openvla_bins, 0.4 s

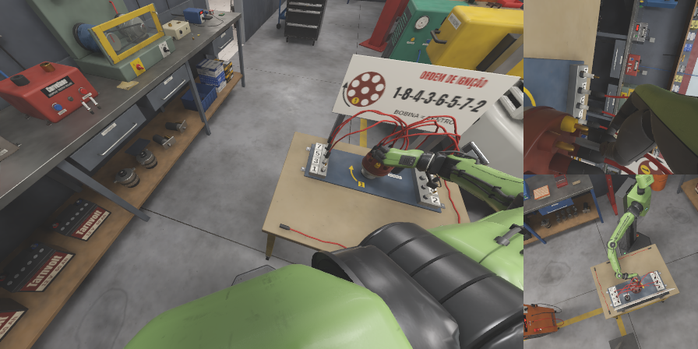R 466 -90 699, -8 -46 88, -100 5 -6, 2, tips 16 35 124, 16 59 125, 7 45 63, -10 43 56. Base. Head -18 56. Camera 699, 0 -56 -83

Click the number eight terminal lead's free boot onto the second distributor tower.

128 133 132 132 129 135 0 128 130 127 128 126 126 128 128 128 128 128 128 128 128 128 128 128
